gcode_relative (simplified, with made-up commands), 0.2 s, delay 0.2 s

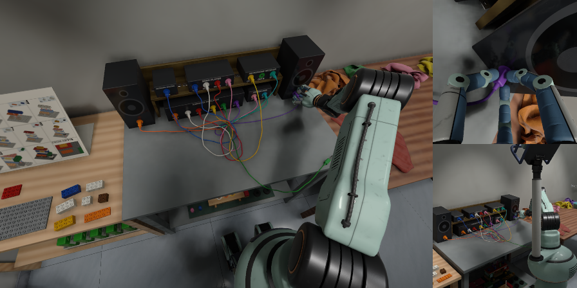R 628 -413 51, 86 -2 -51, 23 -88 42, 17, tips 0 -19 146, 10 5 145, -17 9 146. Base. Head -15 58. Camera 40 192 714, 51 -14 -85, -26 -97 0

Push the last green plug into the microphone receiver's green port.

G91 G1 X-3.8 Y-0.6 Z2.9 A0.0 B0.0 C0.0 S24.1
M100 (middle) -0.9 0.5 0.2
M100 (base) -0.3 0.0 0.0
